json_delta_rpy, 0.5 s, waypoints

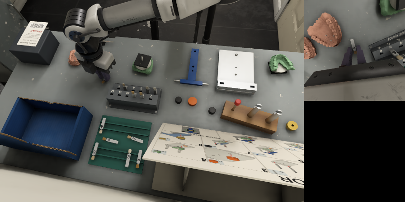R 637 -322 18, 4 -1 -100, 45 89 0, 15. Base. Camera 1018 -112 609, -42 -7 -90, 2 100 -9

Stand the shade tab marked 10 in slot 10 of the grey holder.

{"arm": {"position": {"x": 4.5, "y": -4.0, "z": -0.5}, "rotation": {"roll": 16.0, "pitch": 30.1, "yaw": 4.3}}}
